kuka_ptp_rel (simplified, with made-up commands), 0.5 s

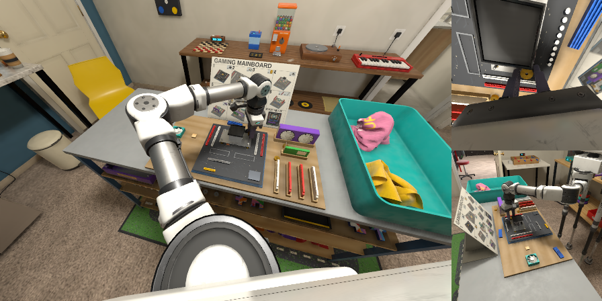R joints -29 101 93 98 79 86 20, 730 -178 886, 0 1 -100, 100 2 0, 28. Torso joints 584. Base. Camera 246 -9 1370, 63 -7 -77, -11 -99 0

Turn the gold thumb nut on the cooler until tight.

PTP_REL {A1 0.10, A2 1.24, A3 1.12, A4 0.04, A5 -1.02, A6 -1.27, A7 -21.99}
GRIP(18.2)
